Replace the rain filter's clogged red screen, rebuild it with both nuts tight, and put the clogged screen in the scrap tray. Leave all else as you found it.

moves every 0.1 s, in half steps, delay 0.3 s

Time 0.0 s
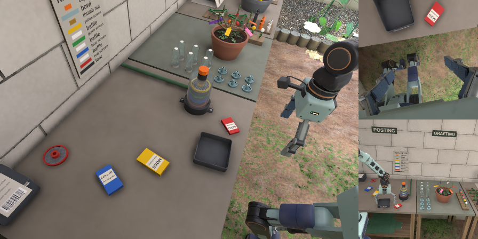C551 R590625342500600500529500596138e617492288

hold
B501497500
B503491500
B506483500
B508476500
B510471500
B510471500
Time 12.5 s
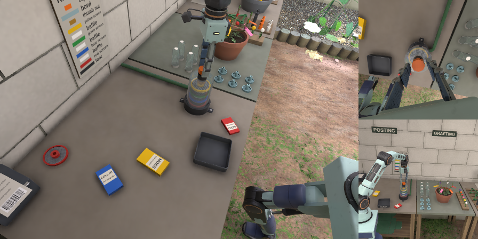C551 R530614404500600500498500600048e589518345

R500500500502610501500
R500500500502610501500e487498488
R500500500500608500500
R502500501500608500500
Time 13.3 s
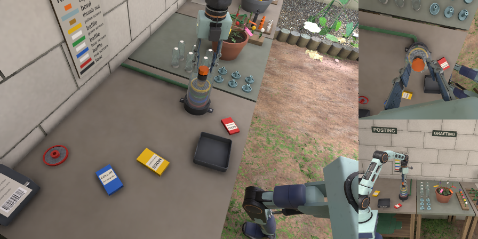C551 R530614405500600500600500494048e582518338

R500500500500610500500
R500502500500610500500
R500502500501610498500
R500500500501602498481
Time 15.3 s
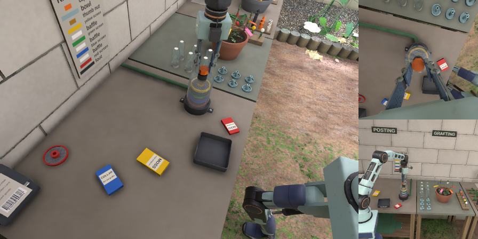C551 R530614404500600500598500519036e582518339

R500498500498390501500
R498498499498390499500
R498498499498388501500
R498498499498390501500
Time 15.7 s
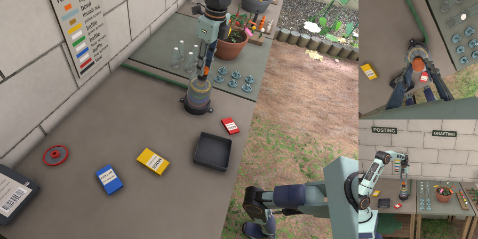C551 R530614404500600500552500585036e587518343

R498496499498388501500
R498496499498388501500
R498496499498390499500
R498496499498390499500
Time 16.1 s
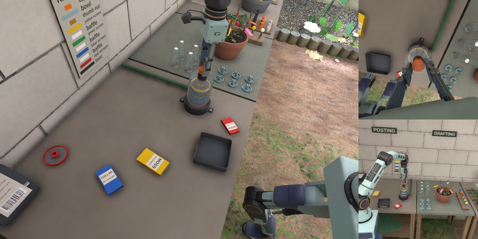C551 R530614405500600501472499596036e591518346

R498496499498390499500
R498496499498396499500
R498496499498436499500
R498496499500476500500
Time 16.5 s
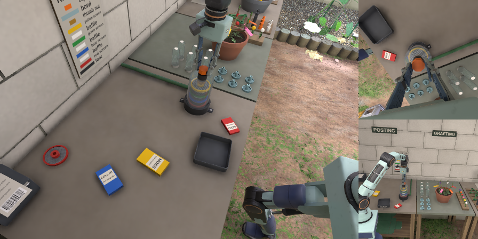C551 R530614405500600501410500544036e595520350

hold
hold
R498496499500504500512
R498496499500512500500
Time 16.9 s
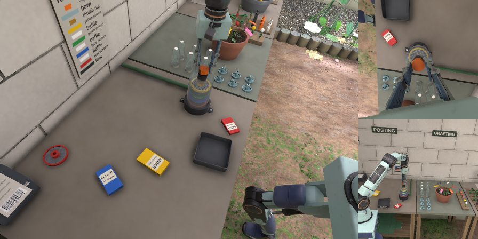C551 R530614405500600500400500495036e597521352

R498496499500550500500
R502500499501590498500
R502502499501608498500
R500502500500608500500e487496488
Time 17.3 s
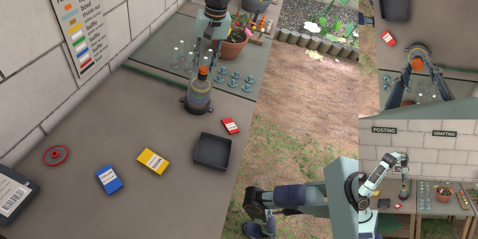C551 R530613405500600500400500503049e597521352

R499500502500610500500
R500500500500610500500
R500500500500610500500
R500500500501610498500
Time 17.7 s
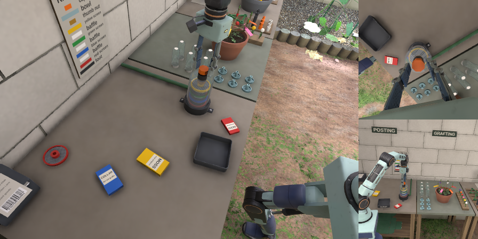C551 R530613404500600500432500574048e593519349

R500500500501610498500
R501502498500610500500
R502500501500608500500
R502500501501610498500
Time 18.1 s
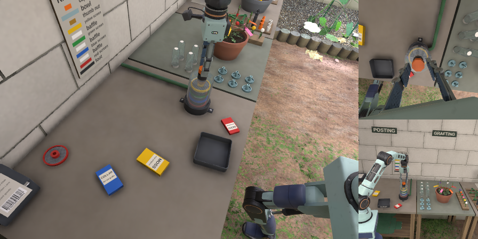C551 R530613405500600500509500600048e589518345

R500500500501610498500
R500500500502610501500
R499500502502610501500
R500500500500608500500
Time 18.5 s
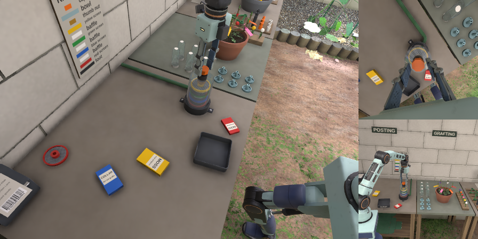C551 R530614404500600500579500561048e585518341

R500502500500610500500
R500500500500608500500e484502490
R500500500501610498500
R500502500501610498500
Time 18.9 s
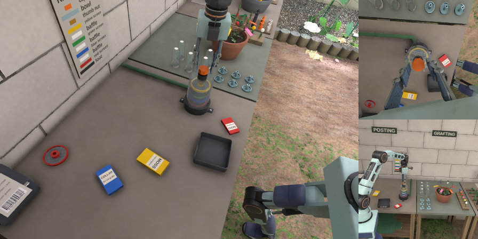C551 R530614405500600500599500484048e581518338

R499502498500608500500
R500500500500608500500
R502500501500610500500
R500500500501602498480
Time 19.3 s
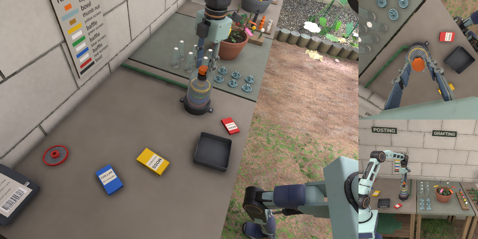C551 R530614404500600500554500416048e577519335

R500500500501564498500
R500500500500520500500
R502500501500460500500
R500500500500412500500
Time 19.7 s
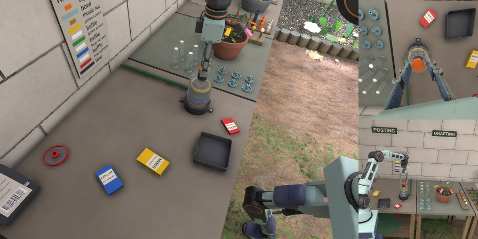C551 R530614404500600500481500402041e573520332

R500500500500392500500
R500500500499390502490
R500500500499388502500
R500500500500390500500
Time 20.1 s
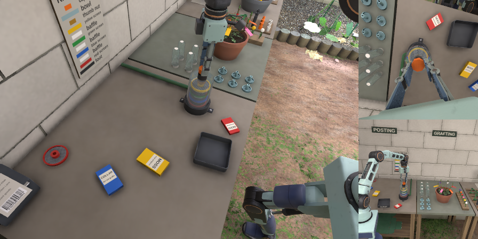C551 R530614404500600500519500402036e574520332

R500500500500390500500
R500500500498390501500
R500500500498388499500e525498523
R500500500500392500500
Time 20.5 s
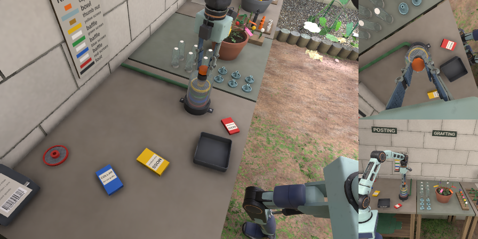C551 R530614404500600501586500448036e578518335

R500500500499390502500
R500500500498390499500
R500498500498388499500
R500498500498390501500
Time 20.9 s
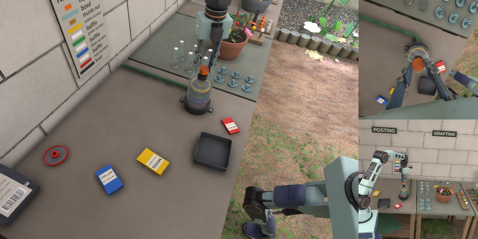C551 R530614404500600501596500528036e583517339

R498498499499390502500
R498498499498390501500
R498498499498390501500
R498496499498388501500
